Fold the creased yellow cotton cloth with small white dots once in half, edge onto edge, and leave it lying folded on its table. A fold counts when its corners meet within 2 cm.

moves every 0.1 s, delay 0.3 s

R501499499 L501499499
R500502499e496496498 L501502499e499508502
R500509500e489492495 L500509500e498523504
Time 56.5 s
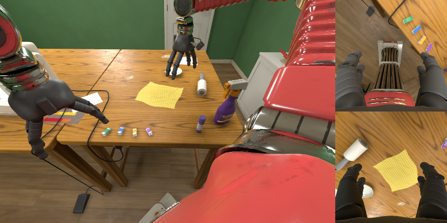C546 R515570390500600500427500431126t518426647i518574647m482574647r482426647e580494342 L438567301500600500572500569126t518574647i518426647m482426647r482574647e384517240

R500516500e485493492 L500516500e497535506
R500517500e485498492 L499518500e498536506
R501513499e486497492 L501513499e498529505
Re488492493 Le499518504
hold
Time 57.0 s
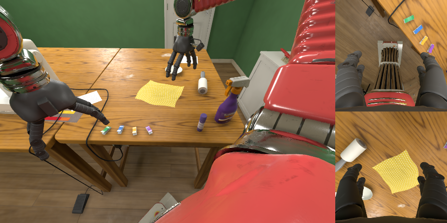C546 R516570390500600500428500431126t518426647i518574647m482574647r482426647e577487340 L438568300500600500572500569126t518574647i518426647m482426647r482574647e384521241

hold
hold
hold
R500499509500493500500t500502500i500498500m500498500r500502500
R499500518500486500500t500505500i500495500m500495500r500505500
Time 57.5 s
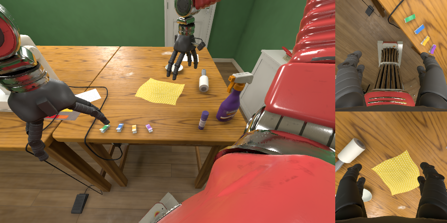C546 R516570389500600500427500431126t518426647i518574647m482574647r482426647e573482337 L439567300500600500572500569126t518574647i518426647m482426647r482574647e384526242

R499502523500482500500t500508500i500492500m500492500r500508500
R499504521500482500500t500510500i500490500m500490500r500510500
R498505519500482500500t500510500i500490500m500490500r500510500
R499506518500482500500t500508500i500489500m500489500r500511500
R499508518500482500500t500506500i500489500m500489500r500511500
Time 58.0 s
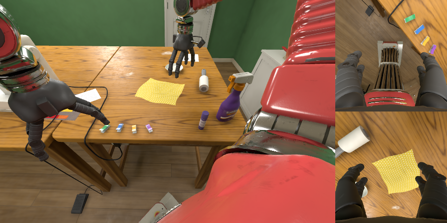C546 R516570396500600499442500418118t518433647i518567647m482567647r482433647e572486340 L439567300500600500572500569126t518574647i518426647m482426647r482574647e384526242

R499510517501482500500t500505500i500489500m500489500r500511500
R499511515501482500500t500506500i500489500m500489500r500511500
R499512513501482501500t500507500i500489500m500489500r500511500
R500514512500482501500t500508500i500489500m500489500r500511500
R500516511500482500500t500508500i500489500m500489500r500511500
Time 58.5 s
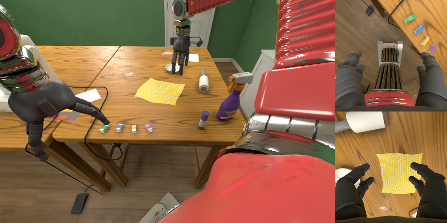C546 R515576406500600500474500403086t518446647i518548647m482548647r482452647e567493347 L439567300500600500572500569126t518574647i518426647m482426647r482574647e384526242

R500518510500483500500t500509500i500489500m500489500r500511500
R499520508501482500500t500509500i500488500m500488500r500512500
R500521506501482500500t500509500i500489500m500489500r500511500
R500520505500483500500t500509500i500494500m500494500r500506500
R500512503500490500500t500510499i500496499m500496499r500504499
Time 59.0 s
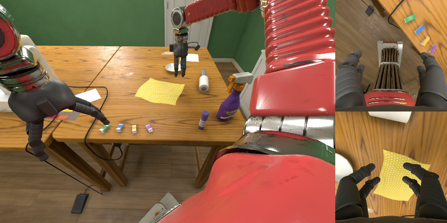C546 R514584412500600499502499400060t518458647i518534647m482534647r482466647e564499351 L439567300500600500572500569126t518574647i518426647m482426647r482574647e384526242

Rt500510500
Rt500506500i500498500m500498500r500502500
Rt500502500i500499500m500499500r500501500
Rt500503499i500494499m500494499r500506499
Rt500502500i500499500m500499500r500501500
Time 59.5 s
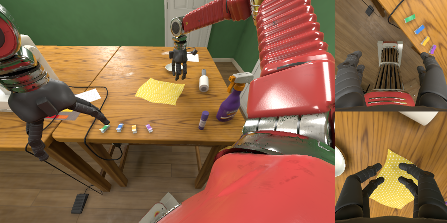C546 R514591414501600500521500402035t518474647i518525646m482525646r482475646e563503354 L439567300500600500572500569126t518574647i518426647m482426647r482574647e384526242

R501498499i500501500m500501500r500499500
R501497499
hold
hold
hold
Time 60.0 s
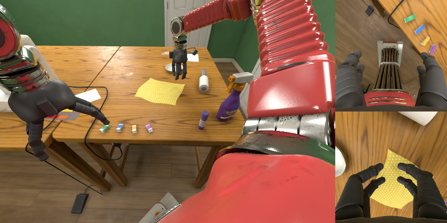C546 R514591413500600500521500402031t518476647i518523646m482523646r482477646e563503354 L439567300500600500572500569126t518574647i518426647m482426647r482574647e384526242

R503511500
R506522501500501500500
R507526501
R504521500500501501500
R502517499
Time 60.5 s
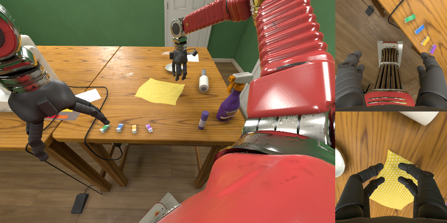C546 R515593414500600500521500402032t518476647i518524646m482524646r482476646e563504354 L439567300500600500572500569126t518574647i518426647m482426647r482574647e384526242

R501513499
R501509500
R501507500
hold
hold
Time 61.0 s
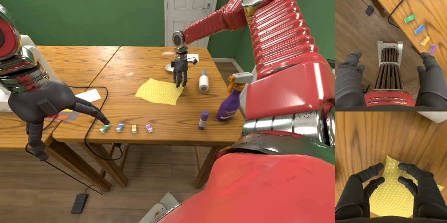C546 R516604414500600500520500402032t518476647i518524646m482524646r482476646e562509356 L439567300500600500572500569126t518574647i518426647m482426647r482574647e384526242

hold
R501500497t500502500i500499501m500499501r500501501
R501501495t500505500i500496500m500496500r500504500
R502501494t500505500i500496500m500496500
R502501494t500505500i500494500m500494500r500506500
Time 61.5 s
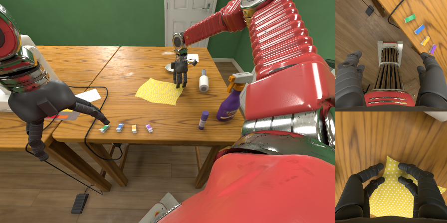C546 R516605414500600500520500402032t518476647i518524646m482524646r482476646e562509356 L439567300500600500572500569126t518574647i518426647m482426647r482574647e384526242

R502501494t500505500r500508500
R502501494t500505500i500496500m500496500r500504500
R502502494t500505500i500496500m500496500r500504500
R502502494t500505500i500496500m500496500r500504500
R502502495t500505500i500496501m500496501
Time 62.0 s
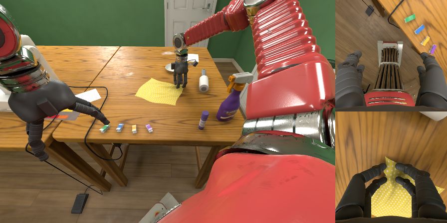C546 R516605412500600500520500402016t518484647i518516646m482516646r482484646e564508355 L439567300500600500572500569126t518574647i518426647m482426647r482574647e384526242

Rt500505500i500496501m500496501r500504501
R502502498t500505499i500496500m500496500r500504500
Rt500506500i500495500m500495500r500505500
Rt500505500i500495500m500495500r500505500
R501498499t500505500i500495500m500496500r500505500
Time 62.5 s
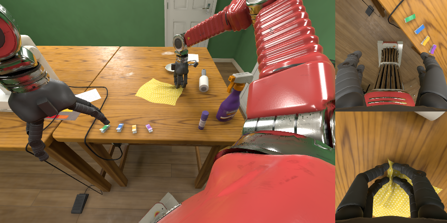C546 R517605410500600500520500402005t518490647i518511647m482511647r482488647e564508355 L439567300500600500572500569126t518574647i518426647m482426647r482574647e384526242

R501494498i500499500m500495500r500505500
R500487496501505499500t500501499m500494499r500506499e505494496
R498480493503510499500m500493499r500507499
R496476489504515499500t500504499i500495498m500495498r500505498
R496478487505517499500t500509496i500489495m500488494r500512494
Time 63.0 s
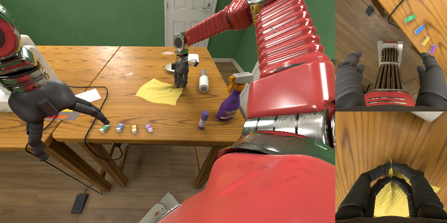C546 R517604410500600500519500402000t518494648i518510648m482508648r482492648e565507354 L439567300500600500572500569126t518574647i518426647m482426647r482574647e384526242

R495481486505518498500t500513494i500483492m500482490r500518490
R494484484505519498500t500514493i500480490m500480489r500520489
R493487482505519498500
R493491481505519498500
R493495481505519499500
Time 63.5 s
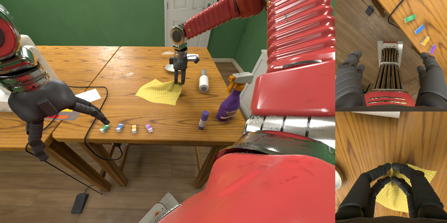C546 R515594404503600507492507401000t518494647i518509647m482507648r482492648e566498350 L439567300500600500572500569126t518574647i518426647m482426647r482574647e384526242

R493498481504518499500e489487495
R493502481504518499500e491494498
R492505482505518499500e492499501
R494505487504514499500e494500501
R498501494e497500501
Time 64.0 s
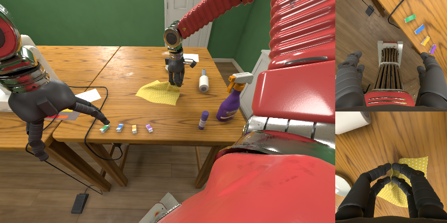C546 R511591395509599514460516410000t518494647i518509647m482507648r482492648e561489346 L439567300500600500572500569126t518574647i518426647m482426647r482574647e384526242

Re499501501
hold
hold
hold
hold
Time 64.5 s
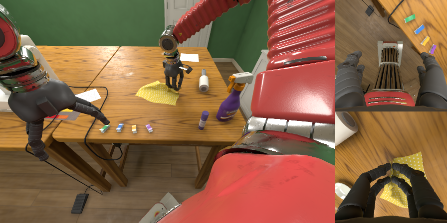C546 R509593391513598516447521418000t518494647i518509647m482507648r482492648e559488346 L439567300500600500572500569126t518574647i518426647m482426647r482574647e384526242

hold
R498505492502506499500e495503503
R495512485503512499500e493506505
R494516483503514499500e492510508
R495515487503513500500e494512509
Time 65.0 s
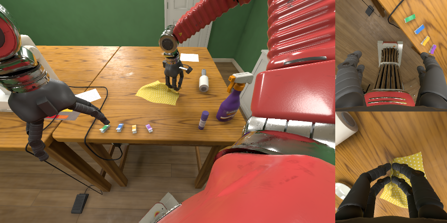C546 R509593391513598516447521418000t518494647i518509647m482507648r482492648e559488346 L439567300500600500572500569126t518574647i518426647m482426647r482574647e384526242

R497514491502510500500e496511508
R498512493502508500500r500520490e496510507
R499506496t500508495i500487493m500488493r500513493e500509505
R500501498t500496498i500500497m500501497r500499497e504507503
Rt500488499i500509499m500511499r500490499e504505502
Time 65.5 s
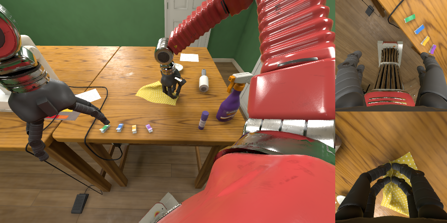C546 R507602384518597517430525433000t518494647i518509647m482507648r482492648e555493350 L439567300500600500572500569126t518574647i518426647m482426647r482574647e384526242

R500498499500500500500t500487500i500511500m500512500r500488500
Rm500511501r500489501
Ri500504501m500505501r500495501
hold
Rt500498500i500503500m500502500r500498500
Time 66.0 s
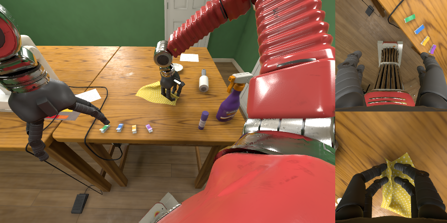C546 R506603384519597518430526434021t518481646i518518646m482518646r482482646e556495351 L439567300500600500572500569126t518574647i518426647m482426647r482574647e384526242

R499498498t500496500i500505500m500504500r500496500
R498498496499500501500m500504500r500496500
R495499489495500505500
R493499483490500510500
R493499480488500513500
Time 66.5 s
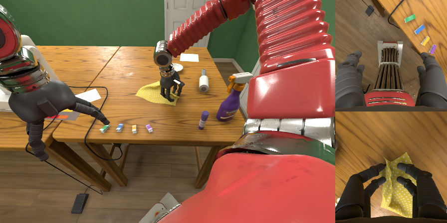C546 R506602383519597517429525434030t518477646i518523647m482522647r482478647e556495351 L439567300500600500572500569126t518574647i518426647m482426647r482574647e384526242

R494499481488500514500
R494499482490500511500
R494499482492500509500
R496498488495500505500
R499498495
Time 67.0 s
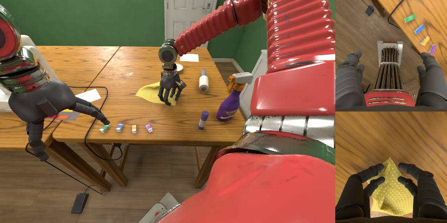C546 R502603374499600499427499432032t518476646i518524647m482524647r482476647e569501351 L439567300500600500572500569126t518574647i518426647m482426647r482574647e384526242

hold
hold
hold
R499490499
R497481500501499500500
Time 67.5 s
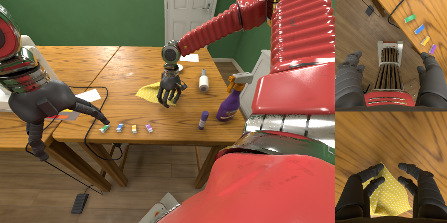C546 R500603371495600495427493432032t518476646i518524647m482524647r482476647e571503351 L439567300500600500572500569126t518574647i518426647m482426647r482574647e384526242

R493471507503496502500
R489468516505494503500
R485471528506493503500
R482478537506493503500e487499504
R480487541505493503500
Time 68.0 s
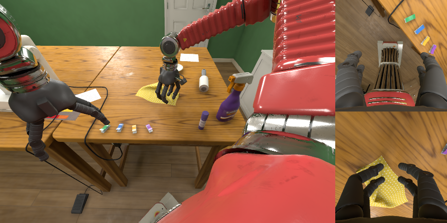C546 R498593374493600498431494428032t518476646i518524647m482524647r482476647e572500349 L439567300500600500572500569126t518574647i518426647m482426647r482574647e384526242

R480494545505494503500
R479499545505495503500
R479504544504496502500
R480507542504496502500
R481509540504496502500
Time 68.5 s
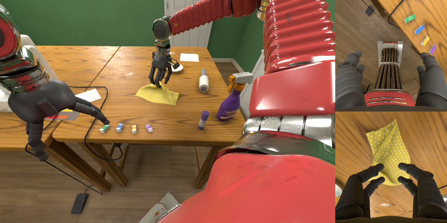C546 R487587395488599506439497420032t518476646i518524647m482524647r482476647e561501353 L439567300500600500572500569126t518574647i518426647m482426647r482574647e384526242

R484508532503497502500
R487507526
R493503515502499501500
hold
R501498499
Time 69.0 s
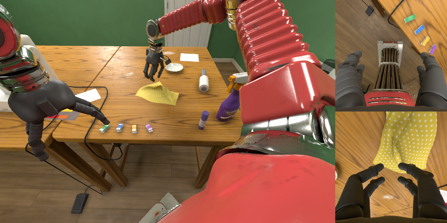C546 R478591414485598509444499417032t518476646i518524647m482524647r482476647e546507358 L439567300500600500572500569126t518574647i518426647m482426647r482574647e384526242

hold
hold
hold
R502510508
R502521516500501500500e491520506
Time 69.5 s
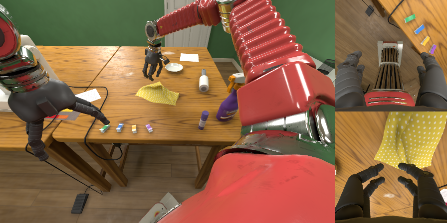C546 R477592416484598511445500417032t518476646i518524647m482524647r482476647e545508358 L439567300500600500572500569126t518574647i518426647m482426647r482574647e384526242

R502525515
R501521509 L500499500
R501514503
R501509500
R501505500
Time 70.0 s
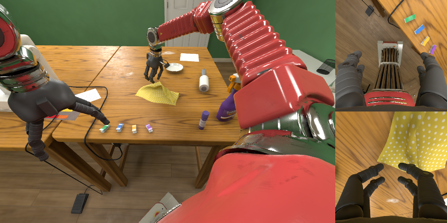C546 R478600421485598510444500417032t518476646i518524647m482524647r482476647e542514359 L439567300500600500572500569126t518574647i518426647m482426647r482574647e384526241

hold
hold
R499501498t500503501i500497501m500496500r500504500
R498501496t500502500i500497500m500495499r500504499
R498502495t500507498i500491498m500489497r500511497
R498502495t500512496i500485495m500483494r500517494
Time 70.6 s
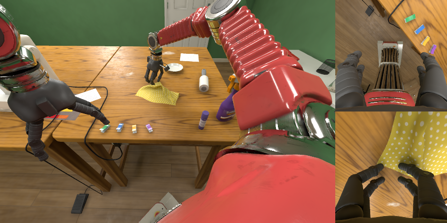C546 R478603421484598510444500417032t518476646i518524646m482524647r482476647e541516361 L439567300500600500572500569126t518574647i518426647m482426647r482574647e384526242

R498502495t500512496i500485495m500485494r500516494
R497501495t500509497i500489496m500489496r500511496
R497500494t500506499i500493498m500494498r500506498
R498499495m500494499r500506499
R499499497t500503500i500496499m500493498
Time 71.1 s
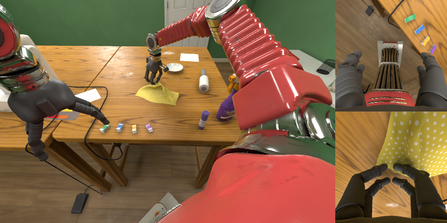C546 R476604419485598511444500417003t518489643i518508642m482507642r482493642e540516360 L439567300500600500572500569126t518574647i518426647m482426647r482574647e384526242

Rt500504500i500495499r500507498
Rt500505499i500494498m500492497r500508497
hold
Ri500493498m500491497r500509497
R500499499t500506498
Rm500490496
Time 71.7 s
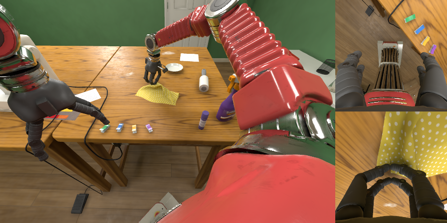C546 R476604418485598511444500417000t518491644i518506643m482506643r482494643e540515360 L439567300500600500572500569126t518574647i518426647m482426647r482574647e384526242

R500498499i500492497r500510496
Rt500507498
Ri500491496r500511495
Rm500489495
R501499499t500507497i500490496m500488495r500511495
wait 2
R500494499r500512495
R499488497500501500500t501507497m500488495
R496480494501505499500t500505498i500493497m500490496r500510496
R492474490503509498500t500507497i500491496m500488495r500512495
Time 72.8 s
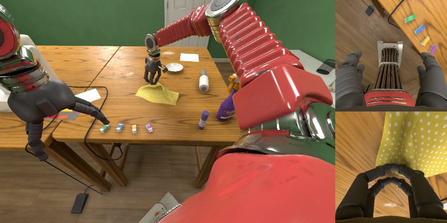C546 R476603418485598511444500417000t518493644i518505644m482505644r482494644e541514360 L439567300500600500572500569126t518574647i518426647m482426647r482574647e384526242

R486472484504513496500t500497502i500504503m500503502r500497502
R481476477505516495500t500500502i500501503m500499502r500501502e481473489
R477488473505518495500t500502501i500499502r500502501e477482491
R477499474505518495500t500504500m500497500e477494495
R485504482503512496500t500503499i500495498m500494498r500505498e483501498
